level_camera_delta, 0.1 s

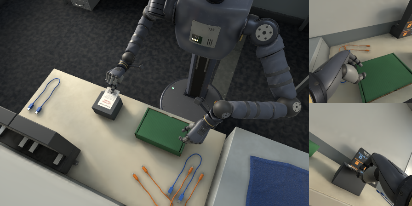R -262 1001 581, -34 50 -80, -20 -87 -46, 0, tips 15 41 124, 17 53 126, 6 43 72, -10 40 64, -21 39 58. L 91 943 314, -48 85 22, 41 0 91, 11, tips 15 -28 124, 15 -65 126, 7 -44 74, -10 -40 66, -22 -39 59. Base. Camera 1082, -3 89 45, 100 4 0

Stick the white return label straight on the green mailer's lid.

R501496503501500500500t501511496i503483493m500500497r500500497l501500498 L500500500500500500499t500500500i500500500m500500500r500500500l500500500 B500500500
